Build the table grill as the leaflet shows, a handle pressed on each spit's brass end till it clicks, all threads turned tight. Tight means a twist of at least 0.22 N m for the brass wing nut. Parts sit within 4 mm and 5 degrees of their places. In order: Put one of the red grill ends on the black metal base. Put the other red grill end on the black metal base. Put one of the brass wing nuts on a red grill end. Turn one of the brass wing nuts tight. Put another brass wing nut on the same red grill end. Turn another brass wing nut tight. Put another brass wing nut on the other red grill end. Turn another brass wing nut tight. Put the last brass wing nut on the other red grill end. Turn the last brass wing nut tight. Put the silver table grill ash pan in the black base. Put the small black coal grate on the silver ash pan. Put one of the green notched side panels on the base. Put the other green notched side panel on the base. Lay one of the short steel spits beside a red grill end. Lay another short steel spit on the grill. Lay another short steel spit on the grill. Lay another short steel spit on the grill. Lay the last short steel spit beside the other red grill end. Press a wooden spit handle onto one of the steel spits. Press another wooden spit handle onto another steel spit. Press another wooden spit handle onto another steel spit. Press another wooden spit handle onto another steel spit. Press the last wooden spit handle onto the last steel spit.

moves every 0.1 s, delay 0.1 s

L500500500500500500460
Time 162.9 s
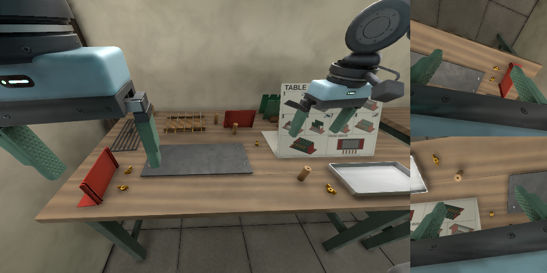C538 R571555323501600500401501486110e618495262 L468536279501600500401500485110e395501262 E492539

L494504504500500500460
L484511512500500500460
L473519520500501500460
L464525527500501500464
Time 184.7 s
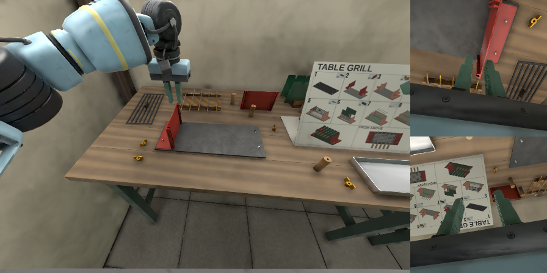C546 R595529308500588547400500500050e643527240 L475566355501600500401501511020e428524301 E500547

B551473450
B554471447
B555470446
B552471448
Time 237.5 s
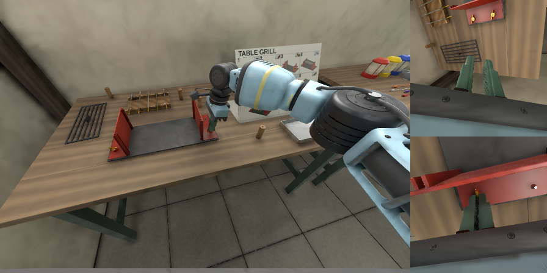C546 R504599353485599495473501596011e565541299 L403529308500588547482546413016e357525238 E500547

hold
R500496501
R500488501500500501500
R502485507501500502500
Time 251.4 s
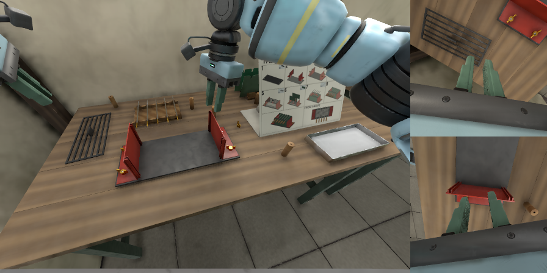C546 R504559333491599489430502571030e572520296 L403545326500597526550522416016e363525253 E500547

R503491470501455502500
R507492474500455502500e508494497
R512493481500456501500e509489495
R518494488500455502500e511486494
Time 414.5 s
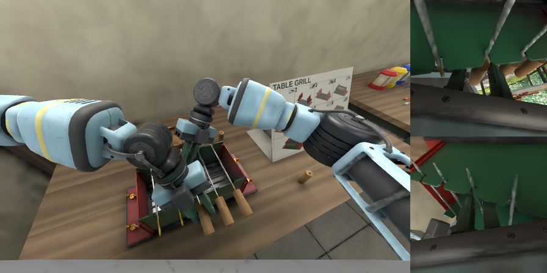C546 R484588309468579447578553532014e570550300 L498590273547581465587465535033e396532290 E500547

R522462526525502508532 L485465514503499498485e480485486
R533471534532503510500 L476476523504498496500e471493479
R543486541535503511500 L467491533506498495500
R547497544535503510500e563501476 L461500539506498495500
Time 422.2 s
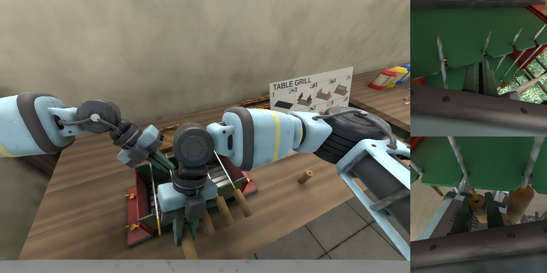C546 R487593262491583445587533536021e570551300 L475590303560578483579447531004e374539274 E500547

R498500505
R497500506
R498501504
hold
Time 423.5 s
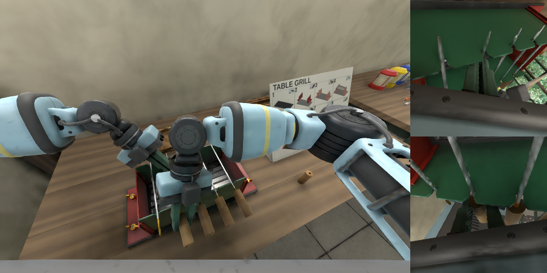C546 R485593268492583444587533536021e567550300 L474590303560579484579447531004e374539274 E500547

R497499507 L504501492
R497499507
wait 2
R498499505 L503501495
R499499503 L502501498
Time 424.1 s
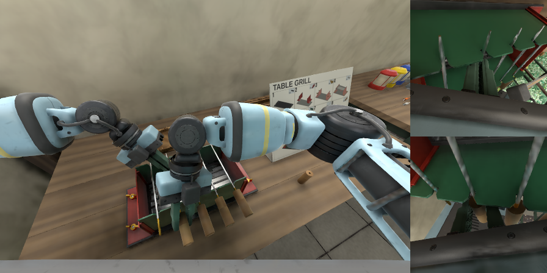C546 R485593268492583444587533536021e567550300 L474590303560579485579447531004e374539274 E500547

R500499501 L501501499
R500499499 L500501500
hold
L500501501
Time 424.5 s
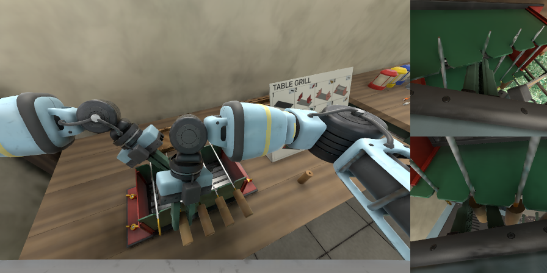C546 R485593268490583445588533535021e568550300 L474590303560579484579447532004e374539274 E500547

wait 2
R500500499500499500500 L501501499
R500501498 L501501498
hold
R500500500500499500511 L501501499500501500510
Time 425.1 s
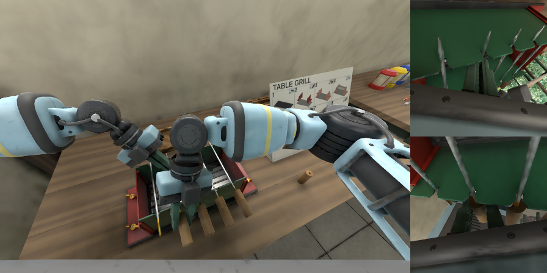C546 R485593267490583445588533535021e568550300 L475590303560579484579447531004e374539274 E500547

R500500500
hold
hold
hold
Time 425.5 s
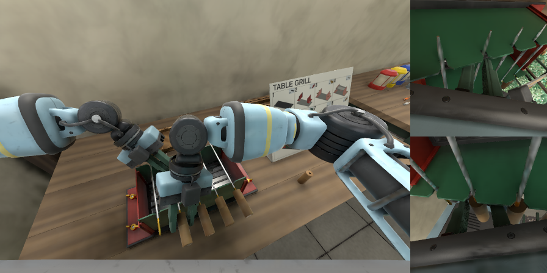C546 R485593267491583445587533535032e568550300 L475590303559579483579447531014e375539274 E500547

hold
R501489508 L494492502
R503476516500502500500 L487483503
R507465522504512501500e521476499 L478475500
R512460526508524502514e536469496 L472474495500499500503
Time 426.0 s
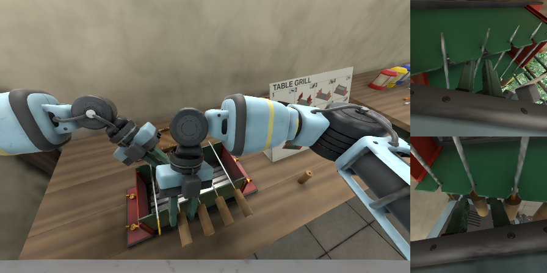C546 R486586272489583446589533532032e572545300 L471586304560579483579447531014e371537270 E500547

R517457529511534501500e547462490 L469485491500499499500
R521456531512540500500e549458484 L468500489500499499500
R522455532513542498500e541454480 L475509492
R524458531513542496500e534454477 L485512495499499500500
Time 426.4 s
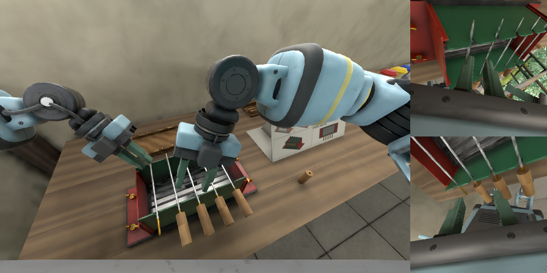C546 R492570283468589469594533496046e587532296 L459580301561578485578446531017e365537261 E500547

R529461531513543494500e526454475 L493507498
R535468529511543491500e521459475 L498504499
R541475527509542490500e515464476
R547483526508543488500e513469477
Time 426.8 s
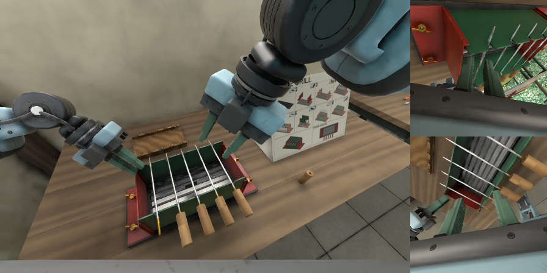C546 R507551298471595513574531440046e601509283 L455583299561578485578446533017e362539257 E500547

R553490524506543487500e510476480 L500500500
R558496522504543486500e509483483
R561500520501543486500e506488487
R562500518499543487500e506493490
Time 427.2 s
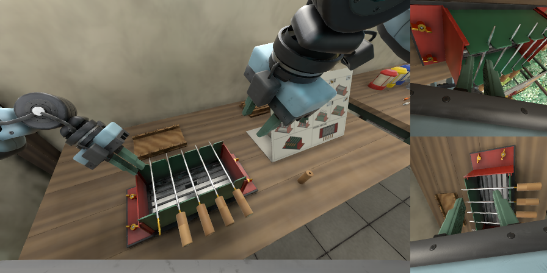C546 R531547308504595530528527408046e605501275 L455584299561578485578446533017e362539257 E500547

R559500517499540494500e515501489
R556502517499538502500e525509486
R555502517499537509500e530515483
R554502517500537512500e531518481
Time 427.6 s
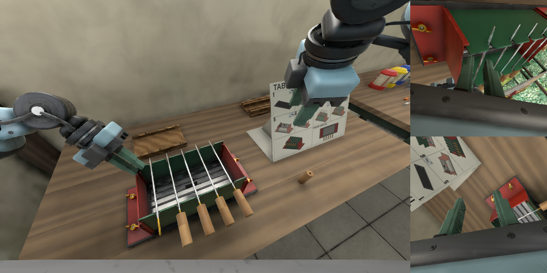C546 R556548316522596519472525407046e615504269 L455584299561578485578446533017e362539257 E500547

R552501517500538513500e528518481
R550502516499539513500e523516483
R547507513496542514500e519516486
R540513509492542514500e514515491
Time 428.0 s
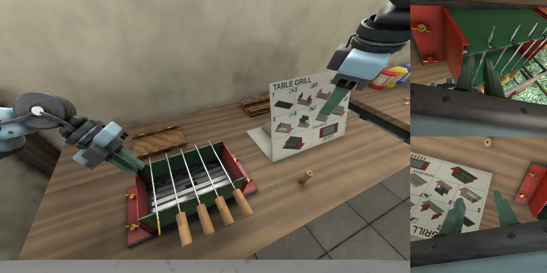C546 R579548323510599508421513440046e625511262 L455583299561578485578446533017e362539257 E500547

R529519504488541513500e509515497
R519524498485539512500e507515499
R511528494481536512500e505516502
R507531491477535512500e504517503
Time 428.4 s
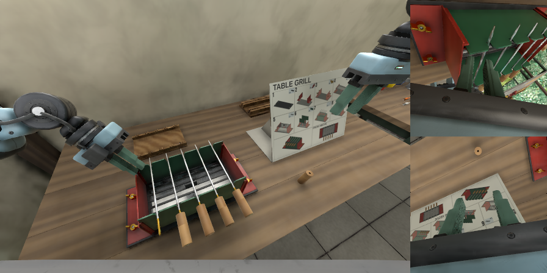C546 R590557323490599488401489497046e629518261 L455584299561578485578446533017e362539257 E500547

R505535489474534512500e504520504
R503536489472532512500e503522505
R501537488471529512500e502523506
R500538488471526512500
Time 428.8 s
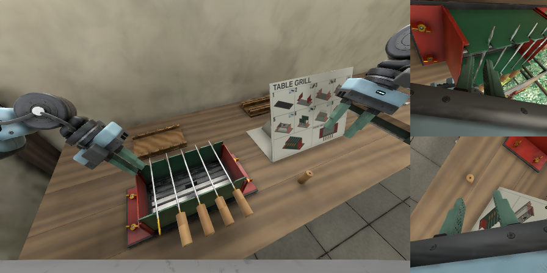C546 R592572319460584463416482551046e630527263 L455584299561578485578446533017e362539257 E500547

R501541488471523513500
R501542488473521513500
R501535491479515511500
R501525494487510509500
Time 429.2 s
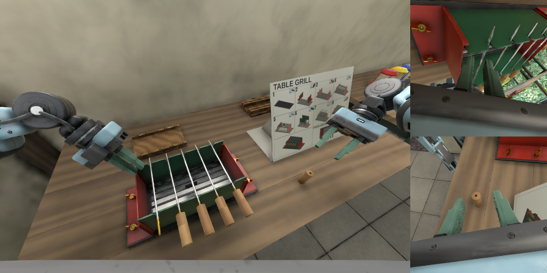C546 R592590313432556452440497580046e630540265 L455583299561578485578446533017e362539257 E500547

R500512497494505505500
hold
R500500500
hold
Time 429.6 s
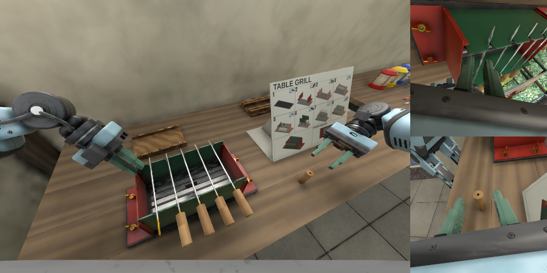C546 R592594312426547452446500584046e630543265 L455583299561578485578446533017e362539257 E500547

R499502499500500500496 L502501500
R495512495 L510507500500501501500
R490524491 L518513500500502501500
R487528488 L519515499500502501500
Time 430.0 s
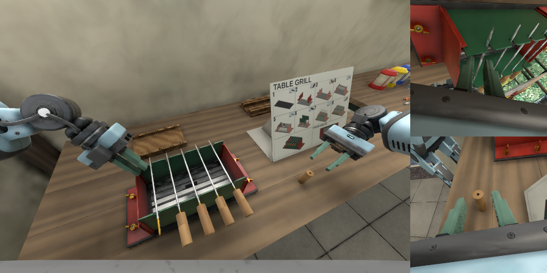C546 R590600310426547452446500584042e631545264 L459586299560578484579447531017e365539261 E500547

R484525487 L514513498500501501483
R483518487e504509493 L508508498500500500500
R484512489
R490506494
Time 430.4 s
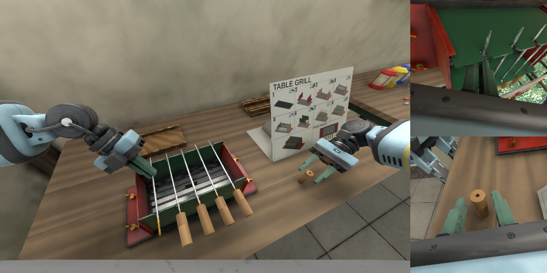C546 R583609305426547452446500584042e632549262 L463590299559579483579447531004e367540264 E500547

hold
hold
R500500500500500500460 L500501500
R500500500500500500460
R500500501500500500460
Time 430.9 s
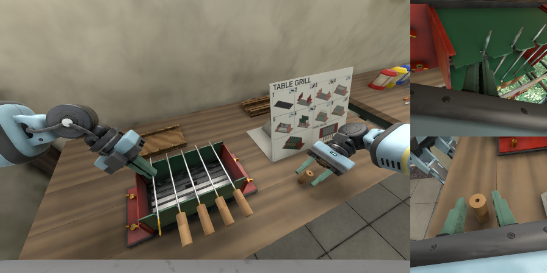C546 R582609304426547452446500584033e632549262 L463590299559579483579447531004e366540264 E500547

hold
R500500500
hold
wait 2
R500487500
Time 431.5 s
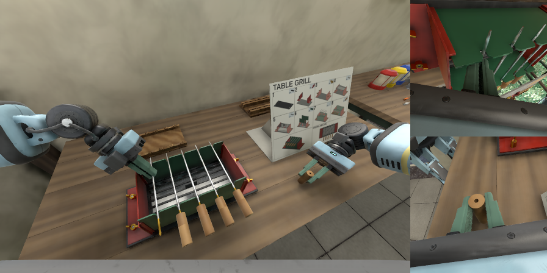C546 R582609304426547452446500584021e632549262 L463590299559579483579447531004e366540264 E500547

R500472500501498499500
R502460498505486495500
R504455496509473490500
R503454499518471489500e495471508
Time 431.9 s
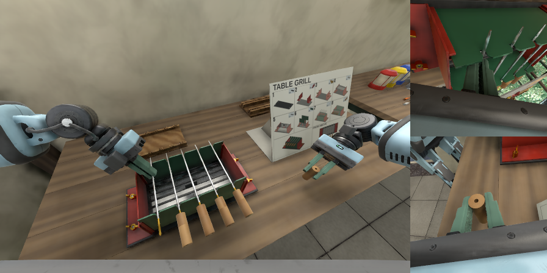C546 R583596304435553445435499576021e632542262 L463590299559579483579447531004e366540264 E500547

R499456502526473491500e500470497
R492463504529471493500e498475499
R483473507528466494500e491478509
R472484510525461494500e483481520
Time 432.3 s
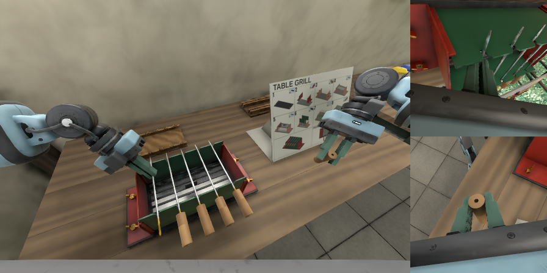C546 R581579305469581450408488537021e631530263 L463590299559579483579447531004e366541264 E500547

R464492513522457494500e475481528
R458497514519455493500e468482533
R455500514517454492500e463484534
R454501510515454492500e461484531
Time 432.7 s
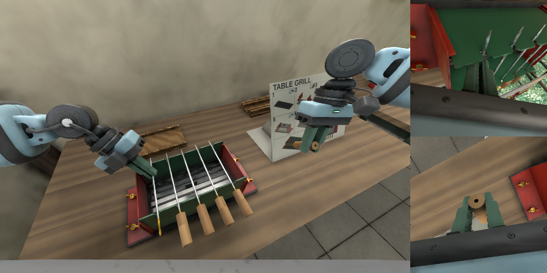C546 R565576310505595470405495470021e618523276 L463590299559579483579447531004e366541264 E500547

R454501504512455492500
R455500495510457493500
R457501487509458493500
R459500480508459493500e466486514
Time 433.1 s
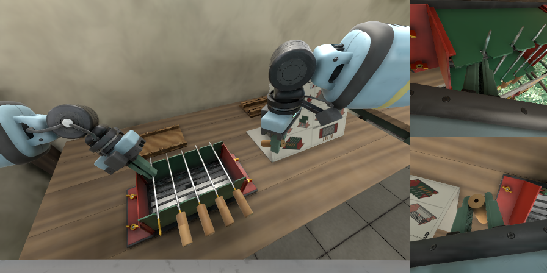C546 R545576311528596499445515418021e602518287 L463590299559579483579447531004e366541264 E500547

R459499474506460494500e464486512
R457500470505460501500e475492508
R455501468504459509500e487499505
R454501467501459513500e492503504
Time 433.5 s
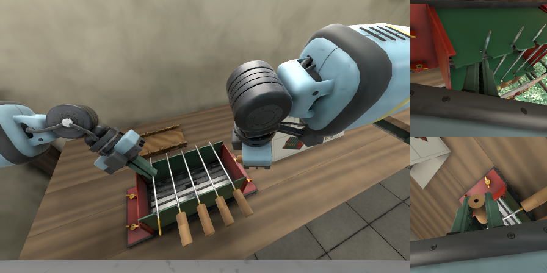C546 R526576299523594525503525403021e590514290 L463590299560579483579447531004e367540264 E500547

R453501465498459514500
R452500464496459514500
R452500463494458514500
R454500461492458513500
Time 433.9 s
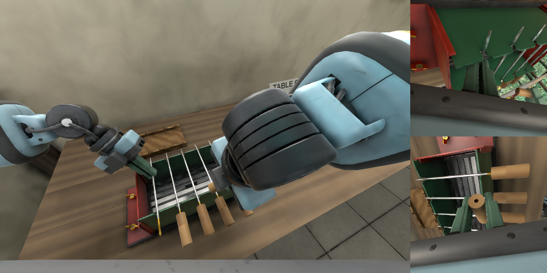C546 R506576283487596526555529421021e586519294 L463590299559579483579447531004e366540264 E500547

R455500460490458512500e483523510
R455499459488458510500
R457500460487459508500
R463506464486459506500
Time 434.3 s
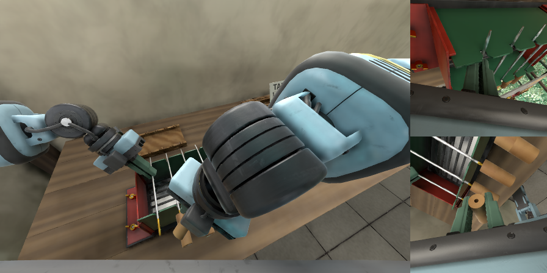C546 R486575265465594495588531464021e575529299 L463590298559579483579447531004e366540264 E500547

R472515470486459504500
R485528479486460502500e471545503
R495537488487462500500e475545499
R501535494490469500500e481536497
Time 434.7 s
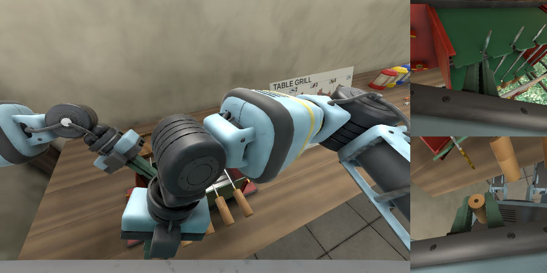C546 R477585254477587457594532514021e562549301 L463590299559579483579447531004e366540264 E500547

R503526497494479499500
R502513499498489499500
R501504500
R501501501500500500500
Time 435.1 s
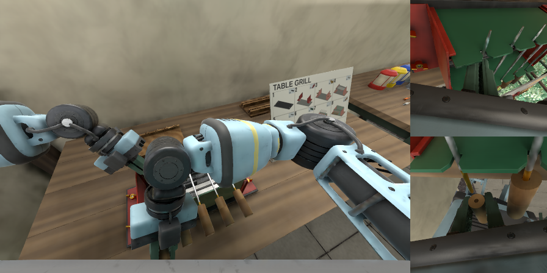C546 R477594252491584446587533537021e558555300 L463590299559579483579447531004e366540264 E500547

R500500501
R499500501
R497500505
R495501509499500500500
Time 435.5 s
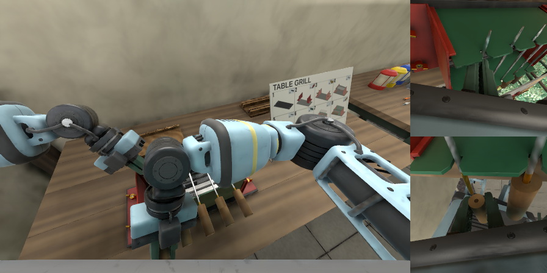C546 R477594253491584446587533536021e557555300 L463590299559579483579447531004e366541264 E500547

R496500509
R498499506
R499498504
R500498504
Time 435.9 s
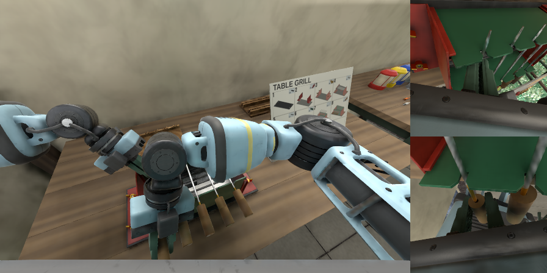C546 R476594256491583445587533536021e557556300 L463590299559579483579447531004e366540264 E500547

R500498505
R499499505
R498500505
R497501505
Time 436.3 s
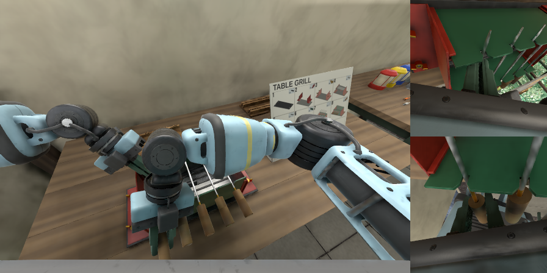C546 R475593258491583445587533536021e557555300 L463590299560579484579447531004e366540264 E500547

hold
R499500502
hold
R500500500
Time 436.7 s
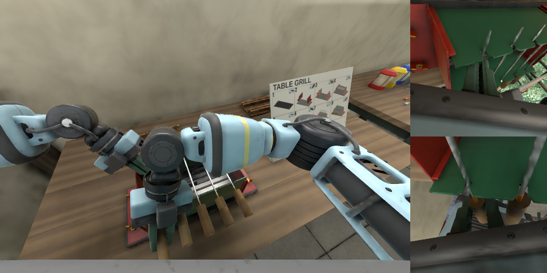C546 R475594259491583445587533536021e556556300 L463590299559579483579447531004e366540264 E500547

hold
hold
R497500506
R495500512
R496500511 L501501498
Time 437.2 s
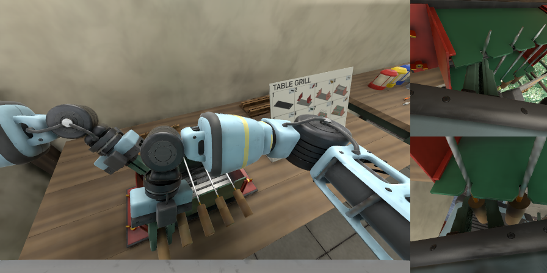C546 R474593261491583445587533536021e556556300 L463590299559579483579447531004e366540264 E500547

R497500507 L501501497
R497500506 L502501495
R497500507 L503501493
R497500507 L504501492
